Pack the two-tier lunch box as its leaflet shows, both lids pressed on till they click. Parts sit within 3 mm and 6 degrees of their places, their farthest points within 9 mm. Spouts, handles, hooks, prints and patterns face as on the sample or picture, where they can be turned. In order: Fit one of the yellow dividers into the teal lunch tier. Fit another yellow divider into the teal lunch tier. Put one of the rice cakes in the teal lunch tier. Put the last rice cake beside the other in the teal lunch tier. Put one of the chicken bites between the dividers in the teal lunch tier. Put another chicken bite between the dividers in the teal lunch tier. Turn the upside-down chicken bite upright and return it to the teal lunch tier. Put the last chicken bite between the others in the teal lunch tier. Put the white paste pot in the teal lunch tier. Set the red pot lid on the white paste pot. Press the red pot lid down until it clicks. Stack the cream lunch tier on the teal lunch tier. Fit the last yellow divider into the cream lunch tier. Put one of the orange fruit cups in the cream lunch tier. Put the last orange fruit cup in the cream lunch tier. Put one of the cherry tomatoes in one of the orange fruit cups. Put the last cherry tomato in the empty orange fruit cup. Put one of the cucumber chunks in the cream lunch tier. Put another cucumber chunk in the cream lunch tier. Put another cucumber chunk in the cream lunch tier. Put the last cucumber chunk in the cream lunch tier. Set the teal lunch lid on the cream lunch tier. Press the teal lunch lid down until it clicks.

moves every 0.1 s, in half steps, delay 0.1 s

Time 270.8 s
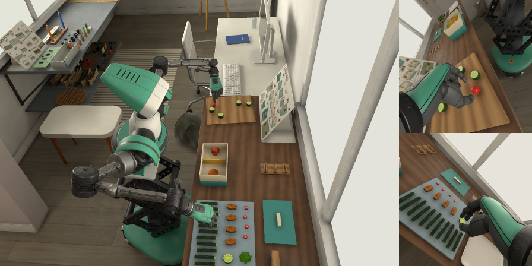C544 R491793423500600502600500509012t515533625i524560625m506560625r490540566l479539560e385732431 L505825663501600500491500600023t515480625i515427625m507457574r490459566l478461559e427763671

L500530500
L500524500
L500514500
L500504500
hold
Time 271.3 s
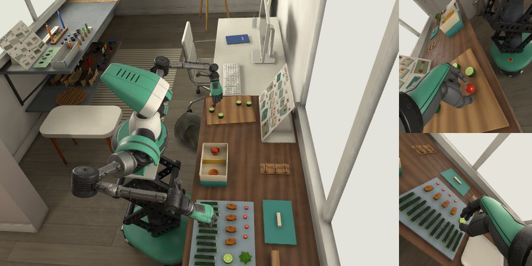C544 R491793423500600502600500509012t515533625i524560625m506560625r490540566l479539560e385732431 L505833663501600500491500600023t515480625i515427625m507457574r490459566l478461559e428764671

Lt500495500i500502500
Lt500493500i500504500
hold
Lt500495500i500504500
Lt500495500i500504500
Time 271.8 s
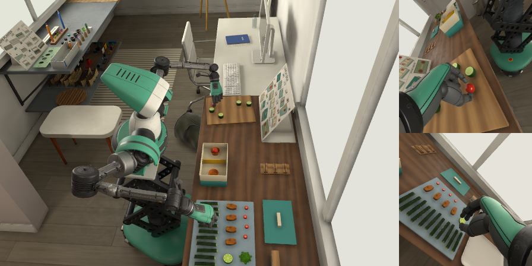C544 R491793423500600502600500509012t515533625i524560625m506560625r490540566l479539560e385732431 L505832663501600500491500600015t515473625i516431625m507457574r490459566l478461559e428764671

Lt500495500i500504500
Lt500495500i500504500
Lt500495500i500504500
Lt500498499i500502499l501500500
Lt500497499i500503499m500500498r500500498l501500499
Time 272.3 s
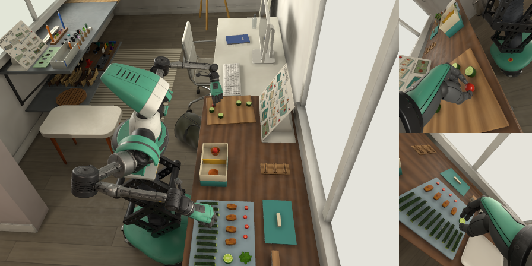C544 R491793423500600502600500509012t515533625i524560625m506560625r490540566l479539560e385732431 L505832663501600500491500600008t515469625i515434626m507457574r490459566l478461559e428764671

Lt500495498i500505499m500500497r500500497l501500498
Ll500500498
Lt500495499m500500497r500500498l500499498
hold
hold
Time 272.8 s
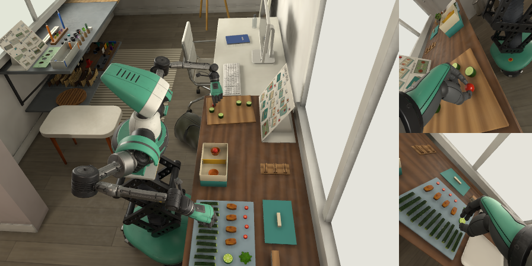C544 R491793423500600502600500509012t515533625i524560625m506560625r490540566l479539560e385732431 L505832663501600500491500600008t515468624i515435625m507457570r490459562l479460556e428764671

L500472496
L502442489500498500500
L508426465501492498500
L515430436500486500500
L518450412500482500500
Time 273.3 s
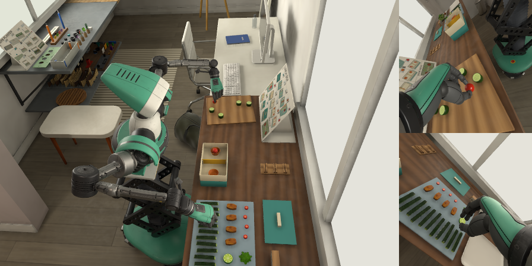C544 R491793423500600502600500509012t515533625i524560625m506560625r490540566l479539560e385732431 L507819656501600501486499599007t515468625i515435625m507457570r490459562l479460556e425762671

L522472398500478500500
L522486393499476502500
L523490392497476501500
L523488392498478499500
L523488392498478499500
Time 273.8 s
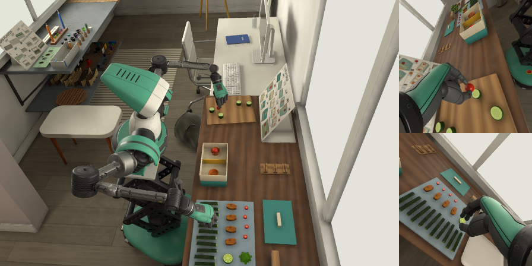C544 R491793423500600502600500509012t515533625i524560625m506560625r490540566l479539560e385732431 L512815631501600501468499595007t515468625i515435625m507457570r490459562l479460556e425761671

L523488392498478499500
L523490392498476499500
L523490392500476500500
L523488392500476500500
L522488393500478500500
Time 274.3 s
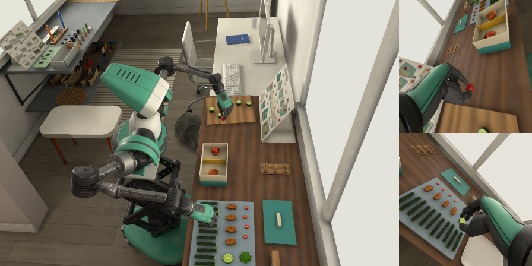C544 R491793423500600501600500509012t515533625i524560625m506560625r490540566l479539560e385732431 L518812603501600501450499587007t515468625i515435625m507457570r490459562l479460556e436764670

L522488393498476499500
L521488392498476499500e587518470
L516488392498476499500
L510486390500476500500
L501488390500474500500
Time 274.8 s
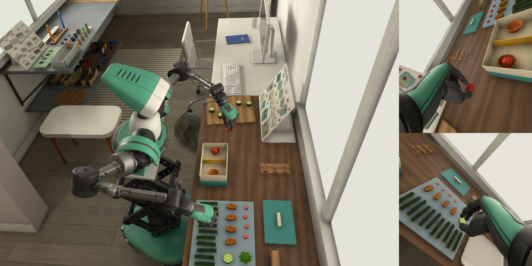C544 R491793423500600501600500509012t515533625i524560625m506560625r490540566l479539560e385732431 L524808572500600501432500573007t515468625i515435625m507457570r490459562l479460556e463771661

L493488391500474500500
L483488392498474499500
L472486395499474497500
L463488398501474498500e575492410
L454486400500476500500e569486406
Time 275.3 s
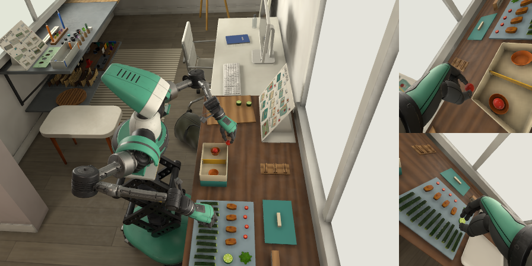C544 R491793423500600501600500509012t515533625i524560625m506560625r490540566l479539560e385732431 L520806547501600501418500557007t515468625i515435625m507457570r490459562l479460556e481773646

L448488403498476499500
L444490405498476499500
L444488405500476500500
L446496409500476500500
L448508417500478500500e522490384
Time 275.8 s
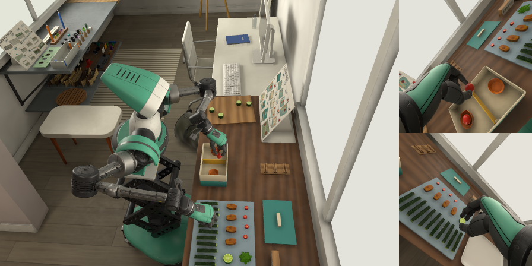C544 R491793423500600501600500509012t515533625i524560625m506560625r490540566l479539560e385732431 L506803521501600501408501538007t515468625i515435625m507457570r490459562l479460556e497770618

L464528444500486500500e509500425
L482542472500494500500
L494532494
hold
hold
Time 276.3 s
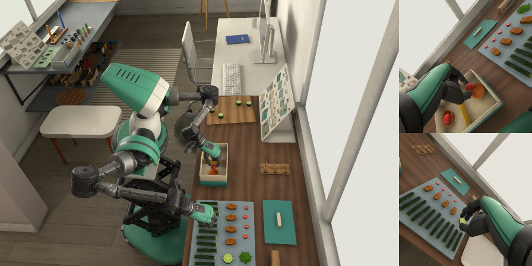C544 R491793423500600502600500509012t515533625i524560625m506560625r490540566l479539560e385732431 L500809511501600501405501530007t515468625i515435625m507457570r490459562l479460556e499771601

hold
L499518497
L499538497
L499546497
L500540500
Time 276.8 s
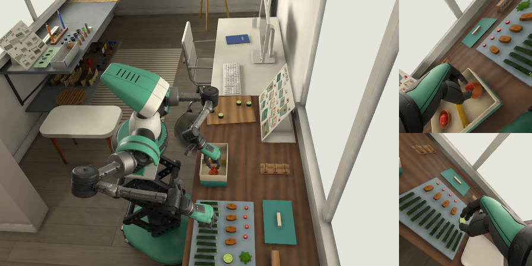C544 R491793423500600502600500509012t515533625i524560625m506560625r490540566l479539560e385732431 L500816511501600501405501530007t515468625i515435625m507457570r490459562l479460556e499774601

L500526500
hold
hold
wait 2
L499500502
L498504503
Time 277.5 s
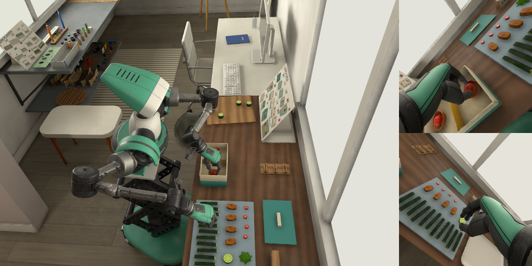C544 R491793423500600502600500509012t515533625i524560625m506560625r490540566l479539560e385732431 L500819511501600501405501530007t515468625i515435625m507457570r490459562l479460556e499776601

L499506502
L500504500
L500502500
hold
hold
hold
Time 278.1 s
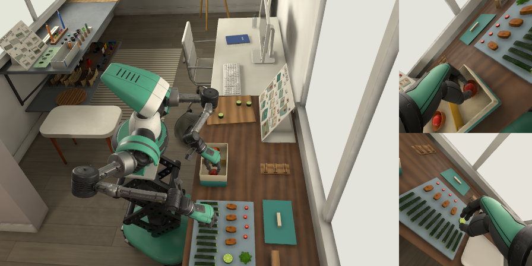C544 R491793423500600502600500509012t515533625i524560625m506560625r490540566l479539560e385732431 L500820511501600501405501530007t515468625i515435625m507457570r490459562l479460556e499776601

Lt500498500i501502500
Lt500499500i500501500
Lt500501500i500499500
Lt500502500i500498500
hold
hold
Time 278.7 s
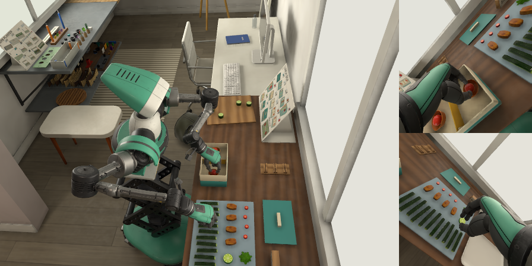C544 R491793423500600502600500509012t515533625i524560625m506560625r490540566l479539560e385732431 L500820511501600501405501530010t515470625i515433626m507457570r490459562l479460556e499776601

Lt500502500i499501500m500500502r500500502l500500501
Ll500500502
Li500502500r500500502l500501503
Lm499500502r500500502
Lm499500502
Lm500500502
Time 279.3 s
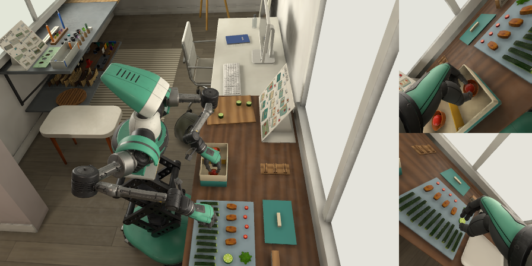C544 R491793423500600502600500509012t515533625i524560625m506560625r490540566l479539560e385732431 L500820511501600501405501530012t515472625i515434626m506457572r490460565l478461559e499776601

hold
L501484503
L503456507
L513440525497502501500t501504500i500496500e501472532
L531444553493506503500t501510500i500491500e493476574
L547462579491508504500t500512500i500489500e480490610
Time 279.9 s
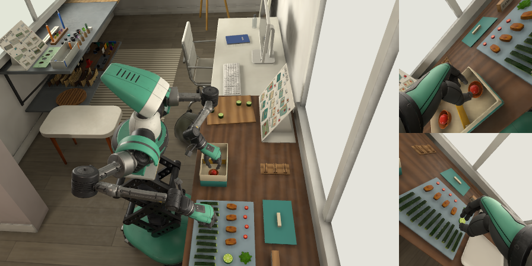C544 R491793423500600502600500509012t515533625i524560625m506560625r490540566l479539560e385732431 L501811514501600499405501531015t515474625i515432626m507457574r490460566l478461559e499772609

L554484594490508505500e465504627
L557500597490510505500e451512630
L558504596488510504500e439512622
L555506596488510504500e428508613
L550504600490510505500
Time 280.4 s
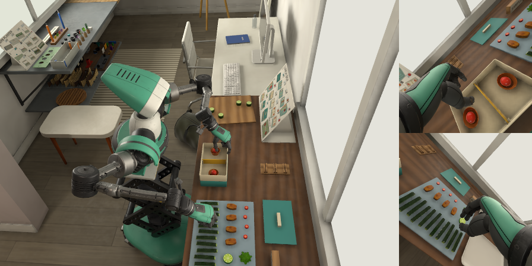C544 R491793423500600502600500509012t515533625i524560625m506560625r490540566l479539560e385732431 L516809538497599490408501539030t515484625i515423626m507457574r490459566l478461559e485774641

L543504605490510505500
L534506607490510505500
L526506609489510507500
L516504609489510507500
L506504610489510507500
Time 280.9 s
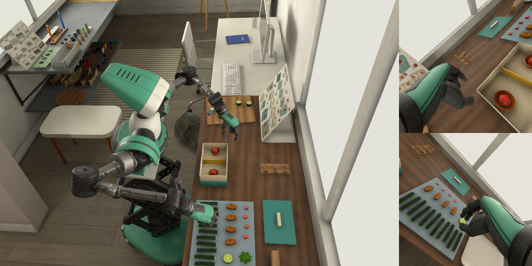C544 R491793423500600502600500509012t515533625i524560625m506560625r490540566l479539560e385732431 L524810563491598482411500546030t515484625i515423626m507457574r490459566l478461559e467773658

L496506611490512505500
L484506611490512505500
L477504608489510507500
L470504607490510508500
L466504606490512508500
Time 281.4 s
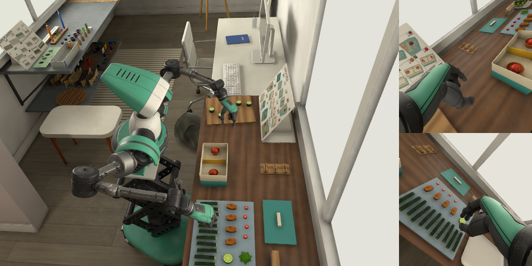C544 R491793423500600502600500509012t515533625i524560625m506560625r490540566l479539560e385732431 L521812594483595472416501555030t515484625i515423626m507457574r490459566l478461559e438766670

L464504605490512508500
L464504602490512508500e446486504
L464506602490512508500e457494501
L465504604490512508500
L466504606492512509500
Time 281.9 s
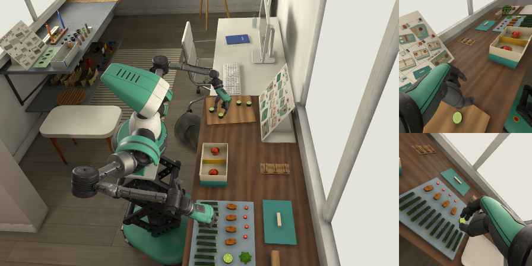C544 R491793423500600502600500509012t515533625i524560625m506560625r490540566l479539560e385732431 L512813621474590466422501563030t515484625i515423626m507457574r490459566l478461559e424761671

L464504605493510507500
L466512602493510507500
L468520596492510509500
L476534575495510508500
L487546544
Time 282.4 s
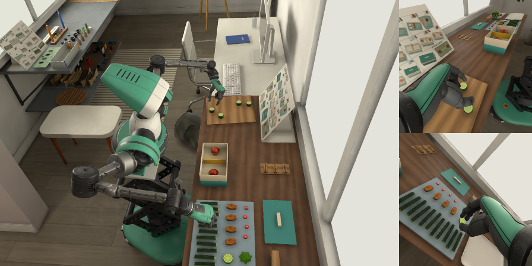C544 R491793423500600502600500509012t515533625i524560625m506560625r490540566l479539560e385732431 L502816647465586462428501569030t515485625i515423626m507457574r490459566l478461559e424761671

L495542516
L498522503
hold
hold
hold
